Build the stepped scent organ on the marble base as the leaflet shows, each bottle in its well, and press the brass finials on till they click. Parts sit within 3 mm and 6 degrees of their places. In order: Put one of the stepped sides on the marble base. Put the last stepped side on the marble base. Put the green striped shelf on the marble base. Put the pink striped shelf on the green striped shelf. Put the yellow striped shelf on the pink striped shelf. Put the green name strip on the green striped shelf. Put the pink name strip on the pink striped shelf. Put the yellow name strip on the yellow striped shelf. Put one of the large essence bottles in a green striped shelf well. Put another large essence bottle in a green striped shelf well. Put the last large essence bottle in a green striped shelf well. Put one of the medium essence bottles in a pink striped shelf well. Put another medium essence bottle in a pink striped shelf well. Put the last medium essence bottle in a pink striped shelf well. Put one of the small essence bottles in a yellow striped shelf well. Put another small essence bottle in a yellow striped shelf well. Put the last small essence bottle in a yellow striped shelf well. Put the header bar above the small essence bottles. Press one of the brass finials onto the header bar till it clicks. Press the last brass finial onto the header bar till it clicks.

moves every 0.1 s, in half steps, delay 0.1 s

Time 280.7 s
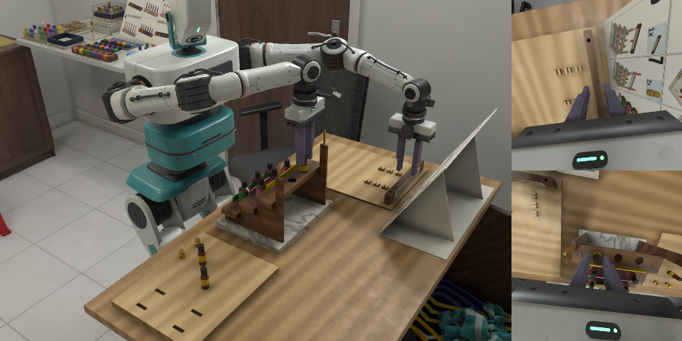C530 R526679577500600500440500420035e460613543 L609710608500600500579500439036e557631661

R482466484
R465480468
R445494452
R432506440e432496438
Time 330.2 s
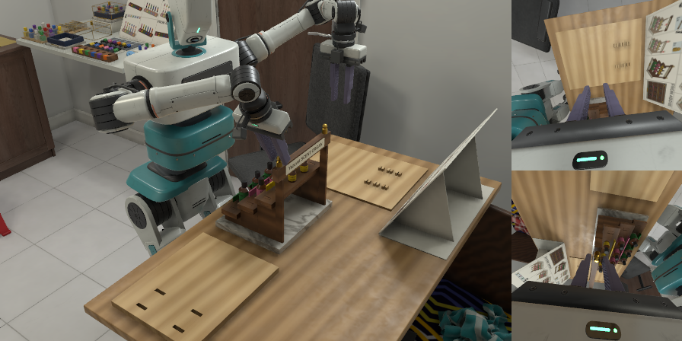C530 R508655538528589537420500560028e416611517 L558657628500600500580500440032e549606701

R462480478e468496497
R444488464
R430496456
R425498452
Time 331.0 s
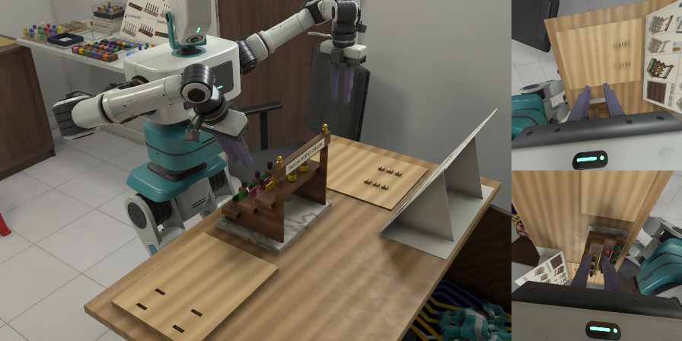C530 R483650523529588537420501560028e395614515 L558657628500600500580500440032e549606701

R460500476e474502503
R481500488
R494500497
hold
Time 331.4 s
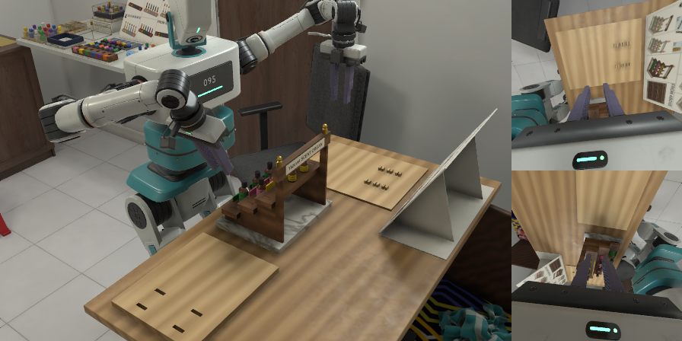C530 R474650517528589537420501560028e388616516 L558657628500600500580500440032e549606701

hold
hold
hold
hold
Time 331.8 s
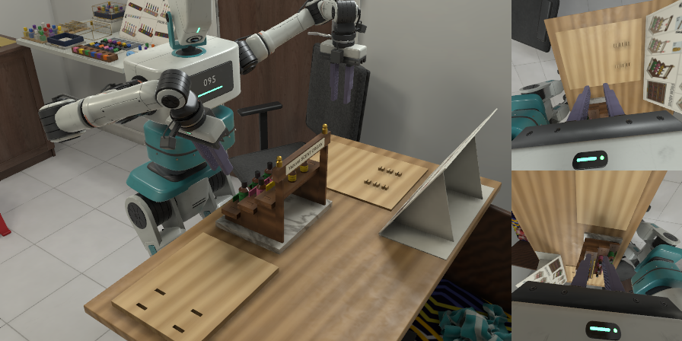C530 R474650517528589537420500560028e389616516 L558657628500600500580500440032e549606701

hold
hold
hold
hold
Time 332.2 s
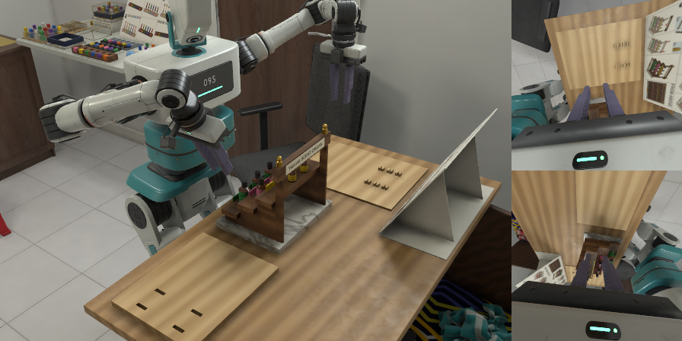C530 R474650517528589537420500560028e389616516 L558657628500600500580500440032e549606701

done
